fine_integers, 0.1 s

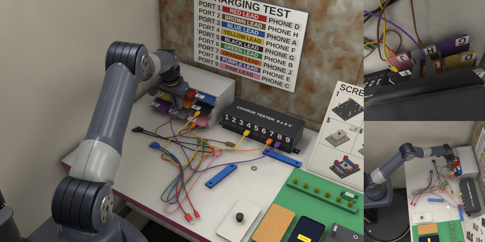R 696 180 69, 24 -2 -97, 2 100 -1, 11. Base. Camera -325 -537 980, 65 44 -62, 55 -83 -2
69636,18018,6878,281,28992,-192,1073,0,0,0

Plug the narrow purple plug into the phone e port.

70592,17930,6422,313,28923,-200,0,0,0,0
